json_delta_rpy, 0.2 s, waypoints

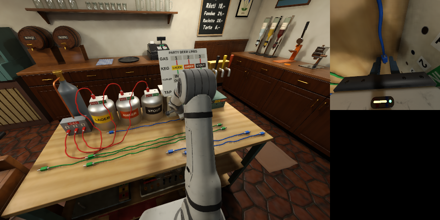R 635 -186 822, 28 -49 -83, 95 5 30, 24. Base. Camera 8 129 1396, 78 -20 -60, -24 -97 0

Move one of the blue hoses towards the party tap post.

{"arm": {"position": {"x": -0.2, "y": 0.3, "z": -2.0}}, "base": {"forward": 0.1, "left": 0.0, "turn_left": 0.0}}
